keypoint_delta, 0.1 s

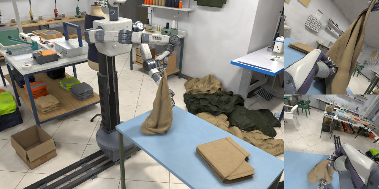R 138 562 1418, 10 95 -30, -94 -1 -35, 0, tips 16 40 126, 23 53 127, 4 48 125, -13 47 122, -28 49 110. L 157 849 1459, -65 19 -74, -65 37 66, 0, tips 16 -38 125, 22 -51 126, 6 -49 127, -13 -47 122, -28 -49 109. Base. Camera 1725, 0 46 89, 100 0 0

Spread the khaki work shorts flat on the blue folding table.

R489499498502500500504499497t504540479i496476489m501491495r500501500 L511487514505509499505509499t504463480i497521490m499513493r500500500l500500500 B500500500
